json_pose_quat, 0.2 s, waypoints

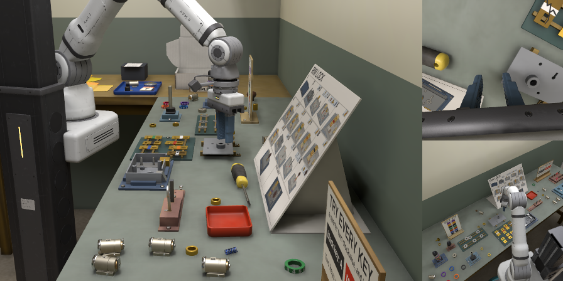R -102 -562 74, 0 -1 -100, 68 73 -1, 30. Base. Camera -1331 -908 452, 91 29 -29, 30 -95 0
{"arm": {"position": [-0.102, -0.562, 0.074], "rotation": [0.001, -0.366, -0.931, 0.003], "gripper": 0.030}, "base": [0.000, 0.000, 0.000]}

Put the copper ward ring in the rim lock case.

{"arm": {"position": [-0.043, -0.592, 0.074], "rotation": [0.001, -0.288, -0.958, 0.003]}}
